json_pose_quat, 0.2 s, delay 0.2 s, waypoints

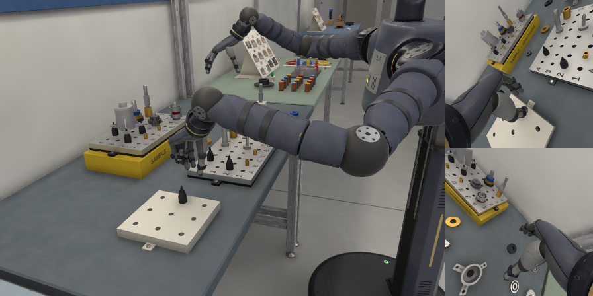R 611 -300 221, 0 0 -100, 100 0 0, 96, tips 15 -12 123, 21 106 124, 4 106 125, -13 107 122, -28 104 102. L 613 305 100, 0 -1 -100, -68 74 -1, 32, tips 15 -23 124, 24 -70 126, 7 -71 126, -10 -40 66, -22 -39 60. Base. Camera 425 1098 504, 13 -91 -40, -99 -12 -4
{"right": {"position": [0.611, -0.300, 0.221], "rotation": [0.001, -0.706, -0.709, -0.001], "gripper": 0.096, "thumb": [0.015, -0.012, 0.123], "index": [0.021, 0.106, 0.124], "middle": [0.004, 0.106, 0.125], "ring": [-0.013, 0.107, 0.122], "little": [-0.028, 0.104, 0.102]}, "left": {"position": [0.613, 0.305, 0.100], "rotation": [0.000, 0.364, -0.932, 0.007], "gripper": 0.032, "thumb": [0.015, -0.023, 0.124], "index": [0.024, -0.070, 0.126], "middle": [0.007, -0.071, 0.126], "ring": [-0.010, -0.040, 0.066], "little": [-0.022, -0.039, 0.060]}, "base": [0.000, 0.000, 0.000]}

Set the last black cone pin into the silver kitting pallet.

{"left": {"position": [0.642, 0.345, 0.086], "rotation": [-0.001, 0.378, -0.926, 0.001], "middle": [0.007, -0.071, 0.125], "ring": [-0.010, -0.041, 0.066], "little": [-0.021, -0.039, 0.059]}}
